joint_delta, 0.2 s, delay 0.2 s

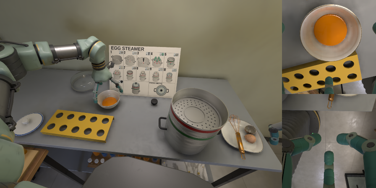R joints 127 71 -113 128 -111 114 -52, 349 -344 217, 0 0 -100, -36 -93 0, 30, tips 0 -23 146, 20 12 146, -20 12 146. L joints 100 49 -107 88 -112 96 -64, 539 324 111, 0 0 -100, 29 -96 0, 142, tips 0 82 146, 71 -41 146, -71 -41 146. Torso joints 381. Base. Head 14 44. Camera 105 20 569, 69 17 -70, 24 -97 0

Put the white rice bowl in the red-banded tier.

R500500500500500500500501t500500500i500500500m500500500 L500497500501499499502500i500500500m500500500 B500500500
